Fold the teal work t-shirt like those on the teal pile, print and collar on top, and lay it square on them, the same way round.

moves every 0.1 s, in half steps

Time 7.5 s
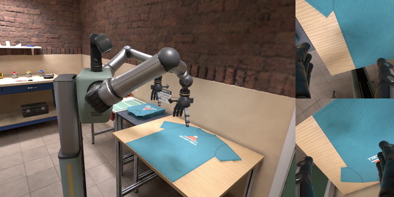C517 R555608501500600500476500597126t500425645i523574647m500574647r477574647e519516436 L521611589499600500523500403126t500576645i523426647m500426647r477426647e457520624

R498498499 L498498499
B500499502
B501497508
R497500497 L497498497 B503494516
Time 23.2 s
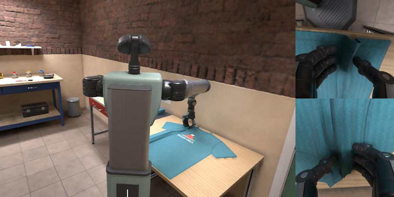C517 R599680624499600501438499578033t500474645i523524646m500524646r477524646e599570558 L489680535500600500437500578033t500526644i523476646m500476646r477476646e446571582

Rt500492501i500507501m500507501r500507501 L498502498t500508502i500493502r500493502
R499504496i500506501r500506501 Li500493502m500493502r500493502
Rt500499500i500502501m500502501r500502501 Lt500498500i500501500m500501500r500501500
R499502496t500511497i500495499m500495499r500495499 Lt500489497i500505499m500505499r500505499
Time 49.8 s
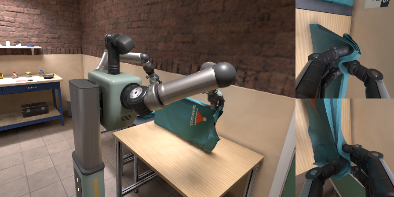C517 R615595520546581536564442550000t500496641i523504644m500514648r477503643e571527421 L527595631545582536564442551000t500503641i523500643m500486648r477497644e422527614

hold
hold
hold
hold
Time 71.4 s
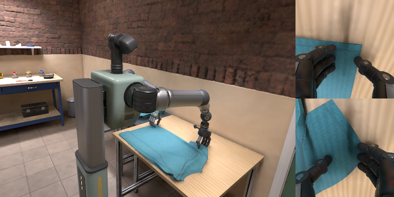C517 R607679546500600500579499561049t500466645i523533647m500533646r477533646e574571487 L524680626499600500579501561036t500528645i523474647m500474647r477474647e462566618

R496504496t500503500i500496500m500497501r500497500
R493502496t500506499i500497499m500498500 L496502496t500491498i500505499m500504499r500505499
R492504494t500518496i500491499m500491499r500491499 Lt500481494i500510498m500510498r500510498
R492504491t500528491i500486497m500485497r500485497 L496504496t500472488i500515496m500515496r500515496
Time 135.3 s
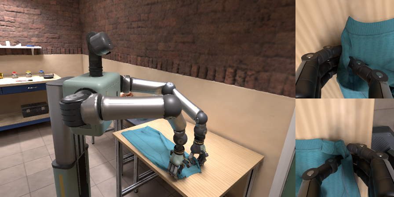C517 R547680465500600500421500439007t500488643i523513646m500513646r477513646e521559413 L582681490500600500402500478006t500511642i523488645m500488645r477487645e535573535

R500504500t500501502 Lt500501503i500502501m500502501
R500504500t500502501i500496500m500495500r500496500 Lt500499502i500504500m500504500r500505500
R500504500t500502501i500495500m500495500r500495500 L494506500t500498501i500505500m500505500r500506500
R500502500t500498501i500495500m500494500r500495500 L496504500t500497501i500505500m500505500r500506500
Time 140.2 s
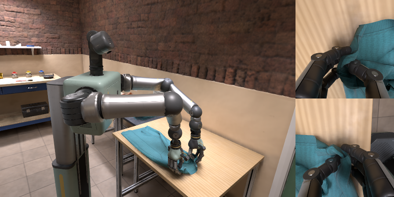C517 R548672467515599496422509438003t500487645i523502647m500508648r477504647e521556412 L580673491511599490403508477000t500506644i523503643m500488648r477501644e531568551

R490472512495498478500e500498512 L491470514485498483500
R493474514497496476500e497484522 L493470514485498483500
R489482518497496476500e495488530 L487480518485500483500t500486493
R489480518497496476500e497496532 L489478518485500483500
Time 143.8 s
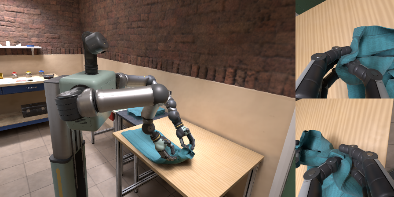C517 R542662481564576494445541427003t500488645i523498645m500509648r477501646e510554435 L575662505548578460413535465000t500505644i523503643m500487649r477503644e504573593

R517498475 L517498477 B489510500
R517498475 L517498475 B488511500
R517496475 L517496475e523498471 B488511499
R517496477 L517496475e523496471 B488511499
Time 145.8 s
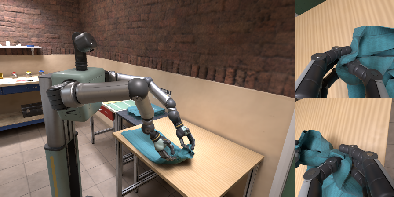C517 R541661481564576493444541427003t500488645i523498645m500509648r477501646e488548436 L575661505547578460413535466000t500505644i523503643m500487649r477503644e499575591

R513498482 L513498482 B491508500
R513498480e498496492 L513498480 B491508500
R511498482 L511496480 B492508500
R510498484 L510496484500498498500 B492507499
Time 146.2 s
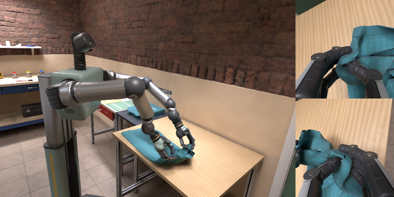C517 R541662481564576493444541428003t500488645i523498645m500509648r477501646e484548438 L574662505548578460413535466000t500505644i523503643m500487649r477503644e497576590

R508498486 L510498486 B493506499
R508498486 L508498486 B494506500
R506498484 L506496486 B495505500
R506498488 L506498490 B495504500
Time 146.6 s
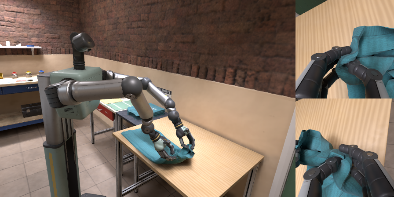C517 R541661481564576493444541428003t500488645i523498645m500509648r477501646e481547438 L574662505548578460413536465000t500505644i523503643m500487649r477503644e496576590

R504498490 L504498492 B496504500
R502498492 L502498494 B497504500
R502498496 L502498494 B497503500
R502498496
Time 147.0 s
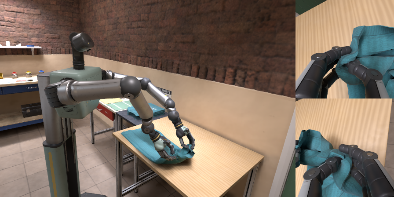C517 R541661481564576493444541428003t500488645i523498645m500509648r477501646e480547439 L574662505548578460413536465000t500505644i523503643m500487649r477503644e495577589

L498498496 B499501500
hold
hold
hold
hold
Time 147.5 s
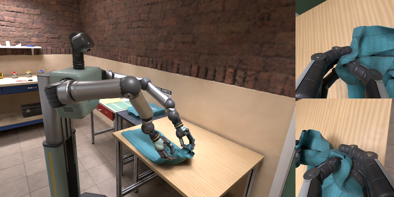C517 R541661481564576493444541428003t500488645i523498645m500509648r477501646e479547439 L574662505548578460413536465000t500505644i523503643m500487649r477503644e495577589

R492498504496500496500 L496496506496500496500
R488496510490500492500e506520514 L494496514492500494500e489520530
R481496517484498486500e509536520 L491496526488498490500e483534546
R479496519480498483500e509544528 L493494532486498486500
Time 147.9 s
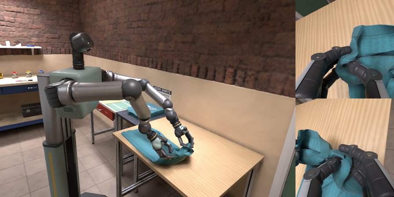C517 R539661483570570488448539424003t500488645i523498645m500509648r477501646e480551442 L574661509553572456416539462000t500505644i523503643m500487649r477503644e492580596

R475496523481498481500e513554538 L493494536484498486500
R475496521481498481500e509558538 L493494534484498486500
R480496515482498485500e505552532 L493496526488498488500
R486496512488500488500e503542528 L494498516492500492500
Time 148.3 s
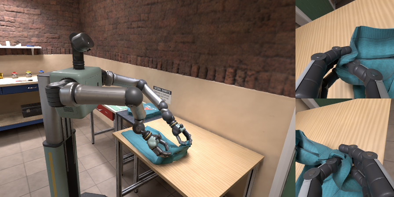C517 R535660487578560480453534418003t500488645i523498645m500509648r477501646e482561449 L573660516560562450420542457000t500505644i523503643m500487649r477503644e487584607

R492498506494500492500e502526516 L496496508496500494500
L498498500498500498500
hold
hold
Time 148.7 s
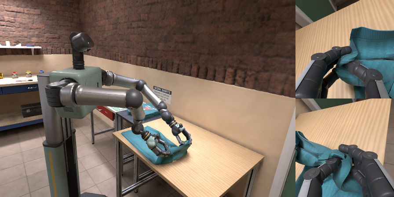C517 R534660488579558479454534418003t500488645i523498645m500509648r477501646e482565451 L573660516561561449421543456000t500505644i523503643m500487649r477503644e486585609

hold
L496496500
hold
hold
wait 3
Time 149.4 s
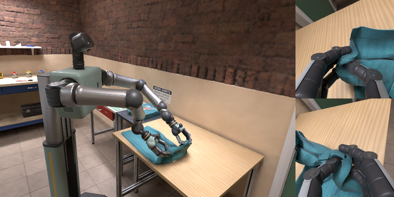C517 R534660488579558479454534418003t500488645i523498645m500509648r477501646e482565451 L573660516561561449421543456000t500505644i523503643m500487649r477503644e486584609

hold
B498502500
B492508500
B484516500
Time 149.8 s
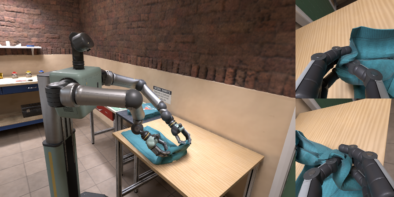C517 R533661489579558480454534418003t500488645i523498645m500509648r477501646e481565452 L571660518561561449421543456000t500505644i523503643m500487649r477503644e485584611

B476525500
B469532500
B463538499
B459542499
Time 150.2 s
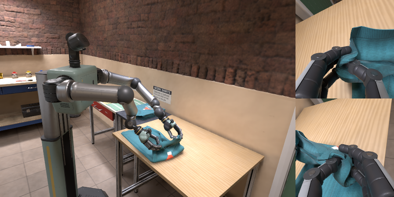C517 R520660506579558479454534418003t500488645i523498645m500509648r477501646e470565467 L558660535561561449421543456000t500505644i523503643m500487649r477503644e474584626

B456545500
L500500498 B454547500
B455546500
B457544500
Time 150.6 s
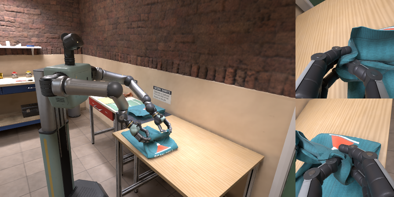C517 R503660529579558479454534418003t500488645i523498645m500509648r477501646e453565489 L542660558561561449421543456000t500505644i523503643m500487649r477503644e457584648

B461540500
B467535500
B472529500
B479521499
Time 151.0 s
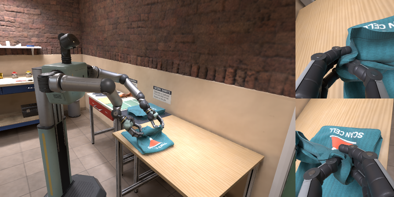C517 R491660546579558479454533418003t500488645i523498645m500509648r477501646e440565507 L530660574561561449421543456000t500505644i523503643m500487649r477503644e445585665

B488512500
B495505500
hold
hold
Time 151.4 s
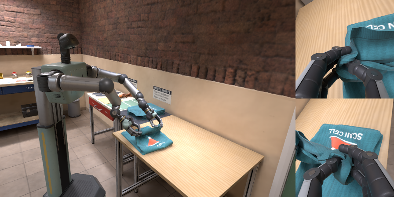C517 R490660547579558479454534418003t500488645i523498645m500509648r477501646e437565510 L528660575561561449421543457000t500505644i523503643m500487649r477503644e442585668

hold
hold
hold
hold
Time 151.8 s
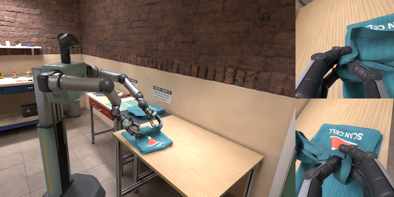C517 R489660548579558479454534418003t500488645i523498645m500509648r477501646e437565511 L528660576561561449421543456000t500505644i523503643m500487649r477503644e442584669

hold
hold
hold
hold
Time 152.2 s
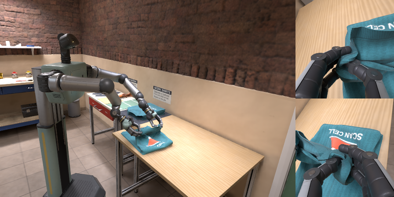C517 R490660547579558479454534418003t500488645i523498645m500509648r477501646e437565511 L528660576561561449421543457000t500505644i523503643m500487649r477503644e442584669

hold
hold
hold
hold
B495505500
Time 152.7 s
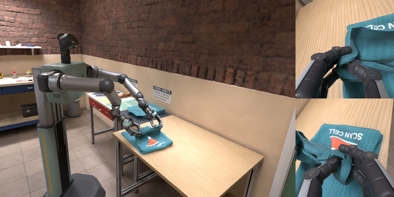C517 R489660548579558479454534418003t500488645i523498645m500509648r477501646e437565511 L528660576561561449421543456000t500505644i523503643m500487649r477503644e442584669

B484515500
B474525500
B470530500
B472528501
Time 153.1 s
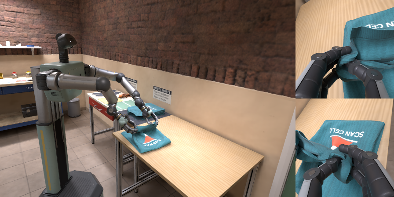C517 R479660560579557479454534418003t500488645i523498645m500509648r477501646e429565521 L518659588561560449421543456000t500505644i523503643m500487649r477503644e434584680

B480520501
hold
hold
hold
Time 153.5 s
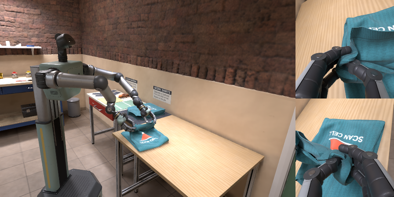C517 R478661563579558479454534418003t500488645i523498645m500509648r477501646e425565526 L516661591561561449421543457000t500505644i523503643m500487649r477503644e430585684

hold
hold
hold
hold
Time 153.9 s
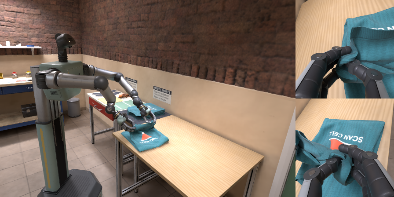C517 R477660564579558479454534418003t500488645i523498645m500509648r477501646e425565527 L516660592561560449421543456000t500505644i523503643m500487649r477503644e429584685

hold
hold
hold
hold
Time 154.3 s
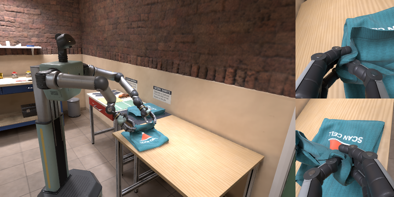C517 R477660563579558479454534418003t500488645i523498645m500509648r477501646e425565527 L516660592561561449421543456000t500505644i523503643m500487649r477503644e429585685

hold
hold
hold
hold
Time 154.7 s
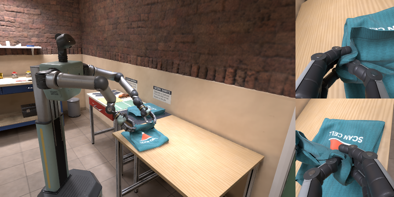C517 R477660564579558479454534418003t500488645i523498645m500509648r477501646e425565527 L516660592561561449421543456000t500505644i523503643m500487649r477503644e429584685

R496498500e501524476
R496498502e493554454
Re488570444
Re484572444
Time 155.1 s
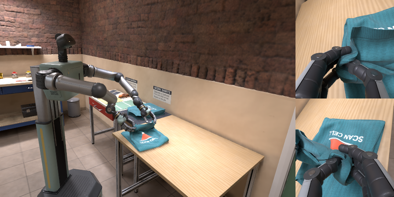C517 R477660564579558479453533418003t500488645i523498645m500509648r477501646e424574519 L516660592561561449421543456000t500505644i523503643m500487649r477503644e429584685

R496498500e479574449
R496498502e475574455
Re471572459
R496498500500498498500e467562463
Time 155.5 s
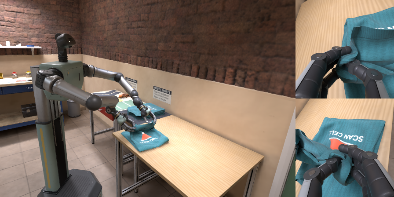C517 R477660564578558479453533418003t500488645i523498645m500509648r477501646e418591510 L516660592561561449421543456000t500505644i523503643m500487649r477503644e429584685

Re467554465
R494496502e471544469
Re475532473
Re477522473
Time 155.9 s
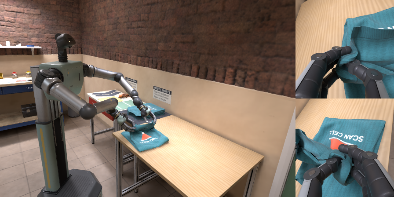C517 R477660563579558479453533418003t500488645i523498645m500509648r477501646e411603503 L516660592561561449421543456000t500505644i523503643m500487649r477503644e429584685

R496496502e481514473
Re485508476
R496496502500498496500 L496498502498500498500
R494498504496498494500 L494498504496498496500
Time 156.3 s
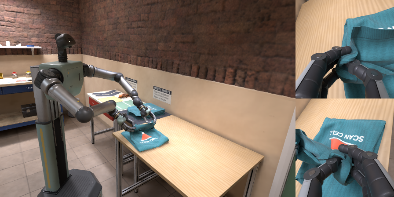C517 R477660564580557479454533418003t500488645i523498645m500509648r477501646e407607499 L516660592562560449421543456000t500505644i523503643m500487649r477503644e429585685

R492498508490496490500 L492500510492496492500
R490500510486496486500 L490500514488496488500
R490500512482496484500 L486502518486494486500
R490502512482494484500 L486502518486494484500
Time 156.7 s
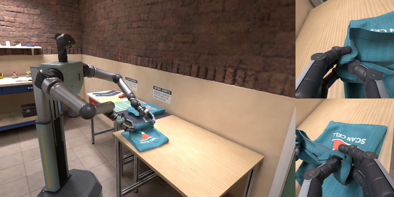C517 R476660566586545476460528413003t500488645i523497645m500509648r477501646e411603503 L514660595568549446427546449000t500505643i523503643m500487649r477503644e425589690

R490502512482494484500 L486502516486494484500
R490502512482496484500 L488502518486494486500
R488504514482496484500 L486504516486494486500
R488502514482496484500 L484504518486494484500
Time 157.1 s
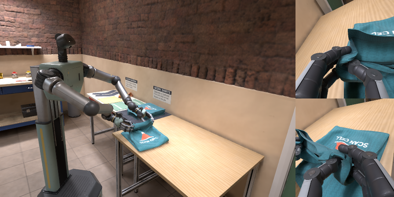C517 R474661569591531474467521408003t500488645i523497645m500509648r477501646e414601510 L511661599576536445435548441000t500505643i523503643m500487649r477503644e421595693

R486504514482496484500e511496538 L484506518484494484500
R486506516482496484500 L484506518484494484500
R488506516482496486500 L486506516484492486500
R484510516480496485500 L486508518482492486500
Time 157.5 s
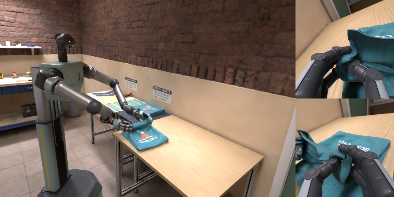C517 R471662573595516474472512405003t500488645i523497645m500509648r477501646e416601519 L509662603582521446443547432000t500505643i523503643m500487649r477503644e416602694

R484512516480496485500 L484510518482492484500e484538486
R486512518482496486500 L483512520484492484500
R486510516484498486500 L484510516486494486500
R488506512488498488500 L488506512488496490500t500487493
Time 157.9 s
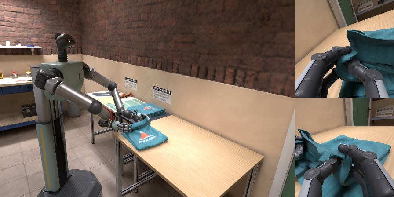C517 R469665577597502474474502403003t500488645i523497645m500509648r477500646e414605528 L506665608586506449452544425000t500504643i523503643m500487649r477503644e412610692

R490504506492498494500 L492502508492496494500
R494502502
hold
hold
hold
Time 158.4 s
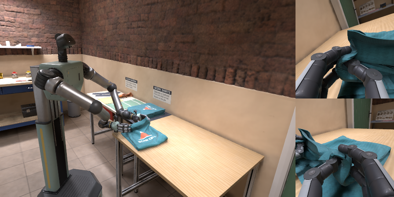C517 R468665578597500475475500403003t500488645i523497644m500509648r477500646e414606530 L505665608586503450453543423000t500504643i523503643m500487649r477503644e411612691

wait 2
R494500502498498498500 L496500502500500498500
R492502506 L494502506
R492504506498498498500 L492504508498498498500
R492502506498496498500 L492502508
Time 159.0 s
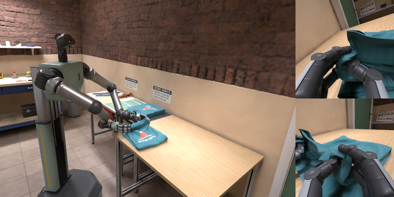C517 R467666579597499476476499403003t500488645i523497644m500509648r477500646e414607532 L504666610587502450454543422000t500504643i523503643m500487649r477503644e410613691

R490502508498496498500 L492502506498498498500
R492502508498498498500 L494502506
R492504506496498498500 L492504506498498498500
R492504506496496498500 L492502508
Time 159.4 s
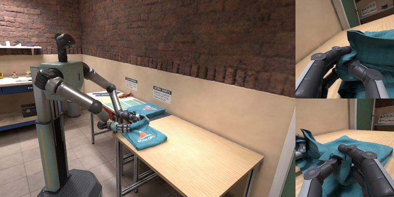C517 R466667580598497478478497402003t500488645i523497644m500509648r477500646e413607534 L503667611587500451456543421000t500504643i523503643m500487649r477503644e409615690

R490504506498496498500 L492504508
R492502506498496498500 L494502508498498498500
R492504508 L492502508
R492504506498498498500 L492502506498498498500
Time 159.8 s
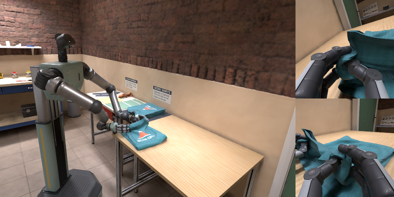C517 R465668582598495481481496402003t500488645i523497644m500509648r477500646e413608536 L502668613588499452457542420000t500504643i523503643m500487649r477503644e408616691

R492502504498498498500 L496502504
hold
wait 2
Li500501500
Rt500514493i500500499m500489495r500497497 Lt500491495i500498501m500513495r500499500
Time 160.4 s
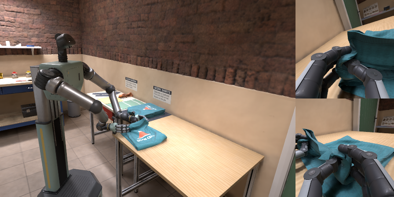C517 R464668583598494482482495402003t500488645i523497644m500509648r477500646e412608537 L502669614588498453458542420000t500504643i523503643m500487649r477503644e407617690

Rt500504497i500510501m500499497r500506500 Lt500502499i500489503m500505497r500490502
Rt500495499i500516502m500507498r500515501 Lt500513501i500482503m500497497r500483502
Rt500492500i500518502m500509499r500516501 Lt500515502i500482503m500495498r500482502
Rt500491501i500517502m500508500r500514501 Lt500515502m500494499r500486502
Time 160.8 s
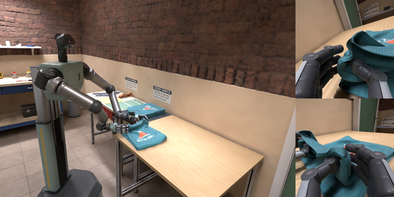C517 R464668583598494482482495402014t500484644i523513646m500516647r477514646e412608537 L502669614588498453458542420013t500515644i523486646m500484646r477487646e407617690

Ri500509501m500505500r500507501 Lt500509501r500493501
Rt500498500i500503500m500501499r500502500 Lt500503500i500497500
Lm500499500
Rt500497500i500503500m500503500r500503500 Lt500503500i500496500m500497500r500496500
Rt500493500i500507500m500507500r500507500 Lt500506500i500493500m500494500r500493500
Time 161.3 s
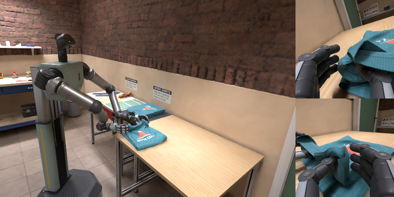C517 R464668583598494482482495402023t500479645i523520647m500519646r477519647e412608537 L502669614588498453458542420024t500521645i523481647m500480647r477481647e407617690

Rt500491500i500509500m500510500r500510500 Lt500509500i500490500m500491500r500490500
Ri500507500 Lr500493500
Rt500495500
hold
hold
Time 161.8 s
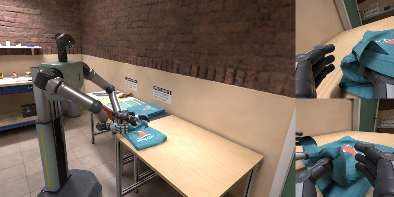C517 R464668583598494482482495402040t500471645i523528647m500528646r477528647e412608537 L502669614588498453458542420039t500529645i523472647m500472647r477472647e407617690

L496498500
R494498500502498502500 L494498502
R486498502506496506500 L492498508
R476498503512494510500 L486498514
